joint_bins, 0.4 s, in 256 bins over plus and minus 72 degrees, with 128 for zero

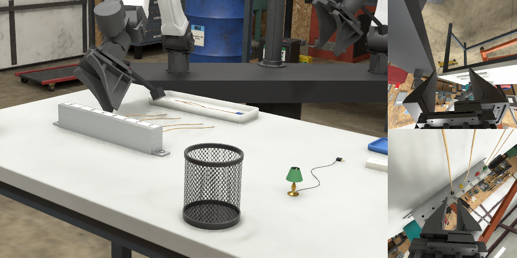R joints -24 35 102 -20 84 46, 615 -489 46, 86 -26 -44, 51 52 68, 23. L joints 37 -8 118 43 61 -32, 270 68 109, 4 -62 -78, 97 21 -13, 75. Camera 1857 -494 389, -95 13 -30, 13 99 3

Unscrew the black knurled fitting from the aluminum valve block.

128 133 127 124 129 129 77 128 128 128 128 128 128 255
